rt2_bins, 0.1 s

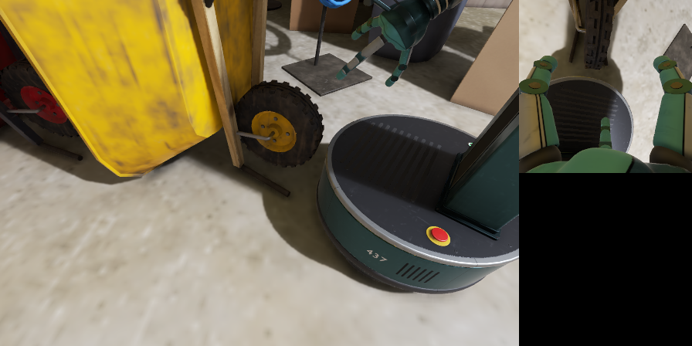R 242 17 482, 51 -11 -85, -19 -98 1, 148, tips 0 -84 153, 73 42 153, -73 42 153. Camera 54 650 758, 43 -52 -74, -78 -63 -1

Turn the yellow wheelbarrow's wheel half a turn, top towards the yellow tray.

0 136 118 121 128 132 140 0 128 128 128 128 128 128 128 128 128
